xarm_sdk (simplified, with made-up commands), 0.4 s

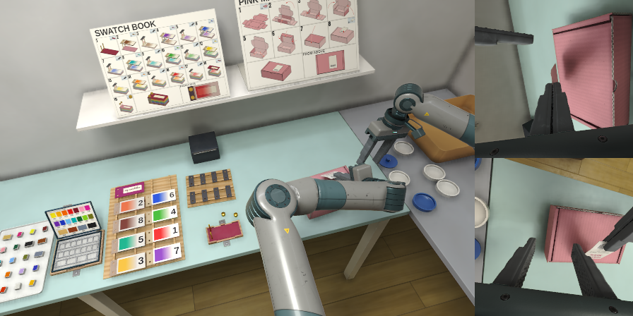R 666 -271 951, 1 21 -98, 4 98 21, 60. L 660 -152 928, 79 -3 -61, -61 2 -79, 0. Base. Camera 157 335 1763, 64 -17 -75, -33 -94 -7
right.set_servo_cartesian([666.3, -270.8, 951.5, 167.8, 0.0, 177.9])
right.set_gripper_position(396)
left.set_servo_cartesian([660.5, -151.8, 928.5, -127.9, -0.1, -92.0])
left.set_gripper_position(2)
base.move(0.0, 0.0, 0.0)

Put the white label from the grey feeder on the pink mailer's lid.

right.set_servo_cartesian([666.4, -270.1, 951.6, 167.8, 0.0, 177.9])
left.set_servo_cartesian([654.6, -164.0, 925.9, -127.9, -0.1, -92.2])
left.set_gripper_position(1)
base.move(-0.1, -0.1, 0.0)
